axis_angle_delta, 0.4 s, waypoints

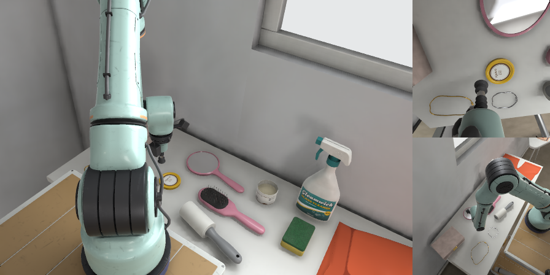R 613 143 58, 0 0 -100, 0 -100 0, 40. Camera 16 -364 814, 66 39 -64, 55 -83 6

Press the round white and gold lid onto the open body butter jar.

position: -1.2 -3.9 -3.6; rotation: -0.49 -0.86 -0.09 0.9; gripper: 0.0
